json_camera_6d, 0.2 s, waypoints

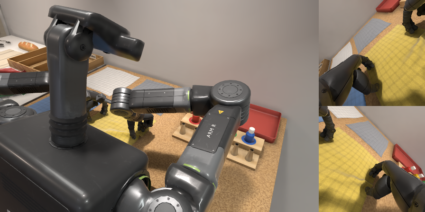R -83 100 848, -4 84 54, 45 -47 76, 37, tips 15 21 124, 24 72 125, 6 73 125, -10 40 66, -21 39 59. L -263 39 928, -4 83 55, -62 41 -67, 51, tips 15 -14 124, 24 -80 125, 7 -80 125, -10 -40 66, -22 -39 59. Base. Camera 1380, 3 -83 -56
{"right": {"position": [-0.083, 0.100, 0.848], "rotation": [-0.893, -0.273, 0.357, 0.447, -0.466, 0.763], "gripper": 0.037, "thumb": [0.015, 0.021, 0.124], "index": [0.024, 0.072, 0.125], "middle": [0.006, 0.073, 0.125], "ring": [-0.010, 0.040, 0.066], "little": [-0.021, 0.039, 0.059]}, "left": {"position": [-0.263, 0.039, 0.928], "rotation": [0.781, 0.369, -0.503, -0.623, 0.411, -0.666], "gripper": 0.051, "thumb": [0.015, -0.014, 0.124], "index": [0.024, -0.080, 0.125], "middle": [0.007, -0.080, 0.125], "ring": [-0.010, -0.040, 0.066], "little": [-0.022, -0.039, 0.059]}, "base": [0.000, 0.000, 0.000]}

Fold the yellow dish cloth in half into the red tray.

{"right": {"position": [-0.082, 0.101, 0.849], "rotation": [-0.893, -0.273, 0.357, 0.447, -0.466, 0.764], "gripper": 0.037, "thumb": [0.015, 0.021, 0.124], "index": [0.023, 0.073, 0.126], "middle": [0.006, 0.074, 0.125], "ring": [-0.010, 0.040, 0.066], "little": [-0.021, 0.039, 0.059]}, "left": {"position": [-0.264, 0.040, 0.929], "rotation": [0.781, 0.369, -0.503, -0.623, 0.411, -0.666], "gripper": 0.051, "thumb": [0.015, -0.014, 0.124], "index": [0.024, -0.081, 0.125], "middle": [0.006, -0.080, 0.125], "ring": [-0.010, -0.040, 0.066], "little": [-0.021, -0.039, 0.059]}, "base": [0.000, 0.000, 0.000]}
